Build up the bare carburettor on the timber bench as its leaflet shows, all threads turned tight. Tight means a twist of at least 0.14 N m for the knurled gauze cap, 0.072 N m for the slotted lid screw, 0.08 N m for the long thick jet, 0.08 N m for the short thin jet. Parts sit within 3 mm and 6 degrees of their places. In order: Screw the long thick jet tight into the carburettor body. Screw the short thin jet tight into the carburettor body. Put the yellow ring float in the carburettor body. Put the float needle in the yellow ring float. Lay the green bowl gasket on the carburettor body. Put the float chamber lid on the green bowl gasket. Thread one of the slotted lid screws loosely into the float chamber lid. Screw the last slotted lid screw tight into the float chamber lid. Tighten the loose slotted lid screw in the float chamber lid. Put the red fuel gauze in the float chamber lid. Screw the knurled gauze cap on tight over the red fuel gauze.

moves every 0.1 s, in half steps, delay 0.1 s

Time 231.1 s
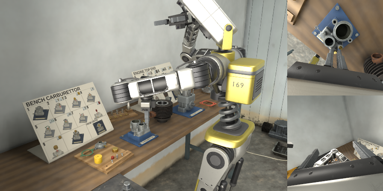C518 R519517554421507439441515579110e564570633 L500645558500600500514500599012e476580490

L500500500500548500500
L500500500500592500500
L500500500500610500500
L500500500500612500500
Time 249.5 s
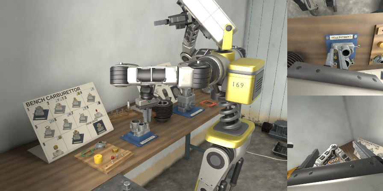C518 R519517554421507439441515579110e564570633 L500644558500600500418500442012e475565495

L500500500500466500500
L500500500500488500500
hold
hold
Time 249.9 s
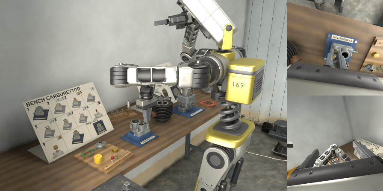C518 R519517554421507439441515579110e564570633 L500644558500600500433500426012e475565494

L500500500500500500488
hold
hold
L500504500
L500508500
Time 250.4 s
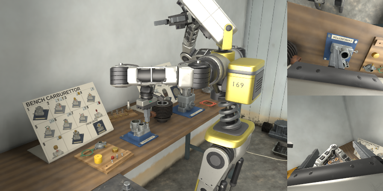C518 R519517554421507439441515579110e564570633 L500644558500600500433500426000e475566494

L500512500
L500518500
L500524500
L500528500
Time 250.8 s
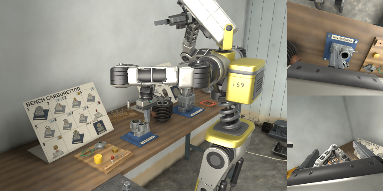C518 R520517554421507439441515579110e564570633 L500644558500600500433500426000e475566495

L500530500
hold
hold
L500532500500504498500
L500532500500516498500
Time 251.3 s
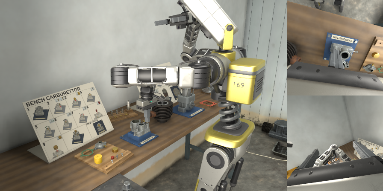C518 R520517554421507439441515579110e564570633 L500644558499600500432499426000e475566495

L500530500500530498500
L500530500500536498500
L500530500500538498500
L500532500500538498500
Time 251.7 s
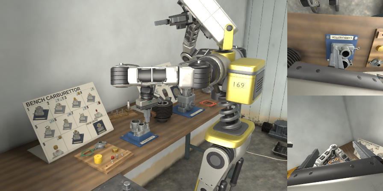C518 R520517554421507439441515579110e564570633 L500644558499600500418500442000e475566495

L500532500498538498500
L500532500498538498500
L500532500500536498500
L500532500500524498500
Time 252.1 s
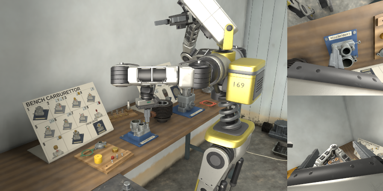C518 R520517554421507439441515579110e564570633 L500644558499600500406499467000e475565495

hold
hold
L500520500
L500510498
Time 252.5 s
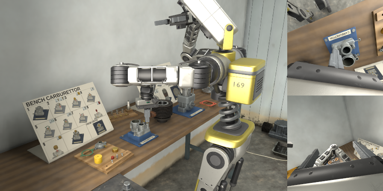C518 R520517554421507439441515579110e564570633 L500644558500600500404500473000e475565495

L500500500
L500490500500498500500
L500486500500480500500
L500490500500458500500
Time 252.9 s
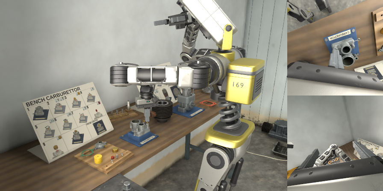C518 R519517554421507439441515579110e564569633 L500643558500600499406500467000e475564495

L500492500500434500500
L502488500500416500500
L502486500500406500500e500494494
L500488500500402500500e500492496
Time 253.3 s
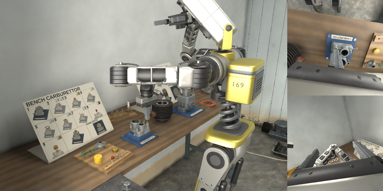C518 R519517554421507439441515579110e564569633 L500640558500600500433500426000e475565494

L498488500500402502500
L498486500500404502500
L500488500500408500500
L502490500500418500500
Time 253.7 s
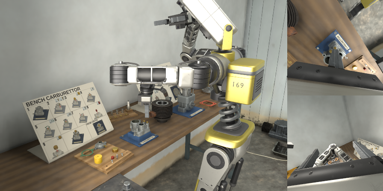C518 R519517554421507439441515579110e564570633 L500637558500600500500500400000e475564493

L500492500500442500500
L500496500500464500500
L500500500500482500500
hold
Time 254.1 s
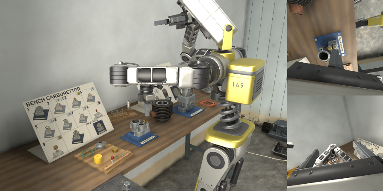C518 R519517554421507439441515579110e564570633 L500636558500600500538500408000e475564493

hold
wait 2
L500488500500500500540
L496478496500496500540
L476480474500474504540e501484468
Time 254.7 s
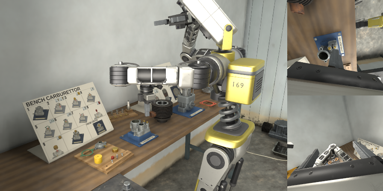C518 R519517554421507439441515579110e564570633 L500634558500600500539500408015e475563492

L454488448503446508520e505486437
L434496425505420512500e511494409
L420500410507406513500e519502390
L414500405511400515500e530506383
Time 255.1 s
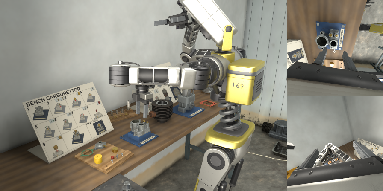C518 R519517554421507439441515579110e564570633 L488632545493600501576506436050e477561473

L414500403513398515500e539508390
L414500405515398515500
L414500405517400515500
L416502405521400514500
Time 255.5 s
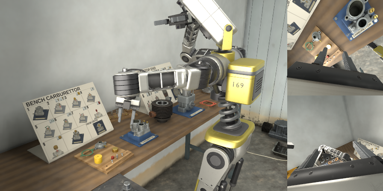C518 R519517554421507439441515579110e564569633 L472632526482598502598518499050e484563455

L416504407525400514500
L423520416529400514500
L432540427531400515500
L450568448533404513500
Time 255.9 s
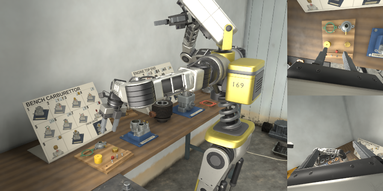C518 R520517554421507439441515579110e564570633 L452635504469595503561518577050e498566438

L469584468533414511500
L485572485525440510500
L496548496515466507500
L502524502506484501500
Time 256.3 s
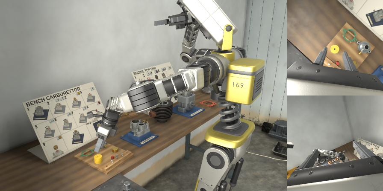C518 R519517554421507439441515579110e564570633 L446649498461592503513503599050e497568438

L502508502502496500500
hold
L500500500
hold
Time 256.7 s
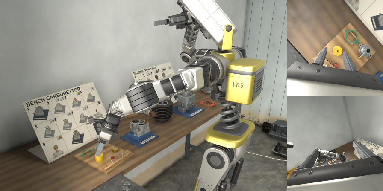C518 R519517554421507439441515579110e564570633 L446652498460591503506500600050e496568439

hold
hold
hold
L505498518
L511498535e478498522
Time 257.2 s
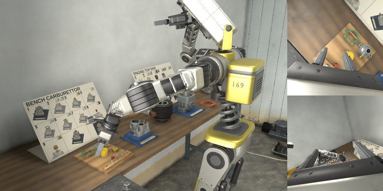C518 R519517554421507439441515579110e564570633 L446652498460592503507500600050e496568439

L514500549e471498533
L514498553
L515500541
L510498527
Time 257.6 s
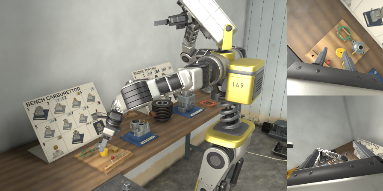C518 R519517554421507439441515579110e564570633 L449652507460592503507500600050e491568445

L505500512
L500500504
hold
hold
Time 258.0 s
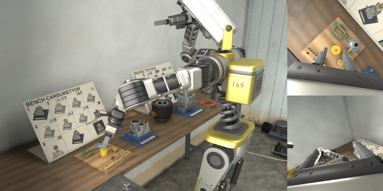C518 R519517554421507439441515579110e564570633 L450652511460592503507500600050e489569448

hold
L496510504
L495520508
L493526509
L488526503
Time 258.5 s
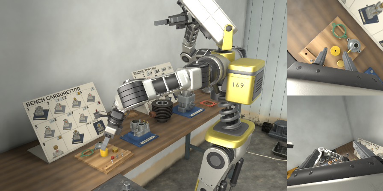C518 R519517554421507439441515579110e564570633 L449654512460592503507500600050e488569449

L490520501
L496512498
L498506500
hold
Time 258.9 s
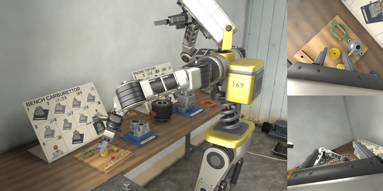C518 R519517554421507439441515579110e564570633 L447658512460592503507500600050e487571451

hold
hold
L500498500500500500481
hold
L500500500
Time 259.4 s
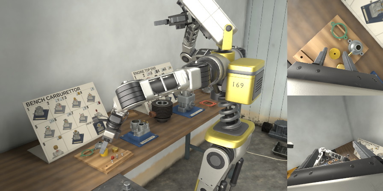C518 R519517554421507439441515579110e564570633 L447659513460592503507500600049e487571452

hold
hold
hold
L500490500
L500474500
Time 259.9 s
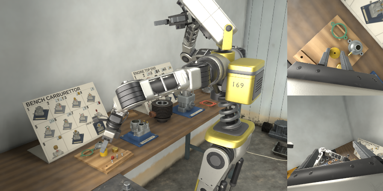C518 R519517554421507439441515579110e564570633 L447658512460592503507500600033e487571452

L500450502500508500500
L505430508500516498500
L518414527500526496500
L534412547498536496500
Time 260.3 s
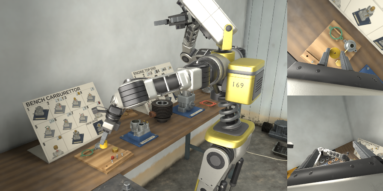C518 R519517554421507439441515579110e564570633 L448646514461592506515500599033e489568448

L550436570498538498500e485484517
L564464589500538498500e471486539
L570486597500536498500e465492557
L570496599502534500500e462496571
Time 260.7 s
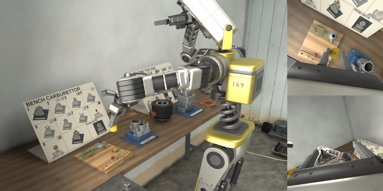C518 R519517554421507439441515579110e564570633 L462634533466593517546500589033e485565454

L570500599502534500500e462496577
L570500597502534502500e467498585
L570500593502532502500e471502585
L561502583502528502500e478504578
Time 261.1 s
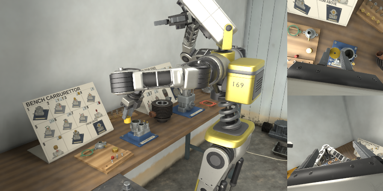C518 R519517554421507439441515579110e564570633 L476634552470592525564500576033e479564468

L541510557502518502500e487504557
L520518528502510500500
L507512509502504500500
hold
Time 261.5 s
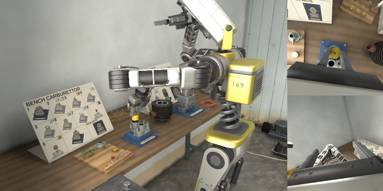C518 R519517554421507439441515579110e564570633 L483636563473592529573500568033e476565481

L500500500
L500500500
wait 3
L500512498
L500524498
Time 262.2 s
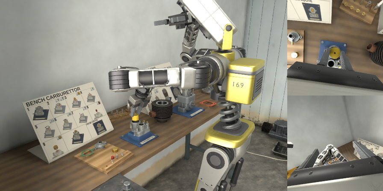C518 R519517554421507439441515579110e564570633 L483636563473591530573500568033e476566481

L500530498
L500528500
L500522500
L500516500
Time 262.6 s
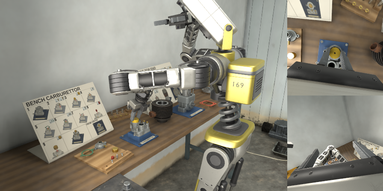C518 R519517554421507439441515579110e564570633 L483642562473592530573500568033e476569481

hold
hold
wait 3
L500498500
hold
